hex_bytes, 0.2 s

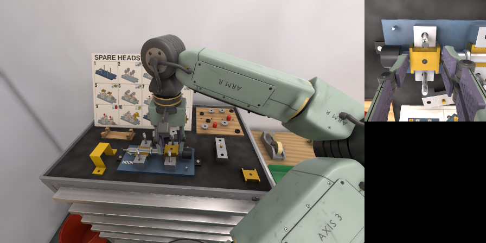R -34 308 287, 0 100 0, -100 0 6, 47. Base. Camera 1349, 0 61 79, 100 0 0

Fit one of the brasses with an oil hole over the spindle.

7FE8016E08008008009B2800800800
